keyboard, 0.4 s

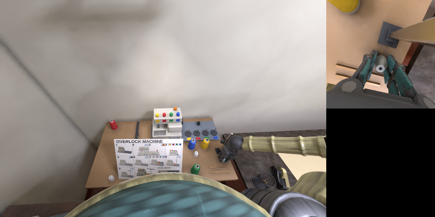R 439 893 355, 0 100 0, 100 0 5, 29. Base. Head -13 46. Camera 921, 0 72 70, 100 0 0

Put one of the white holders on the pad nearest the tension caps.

> a10 r66 x11
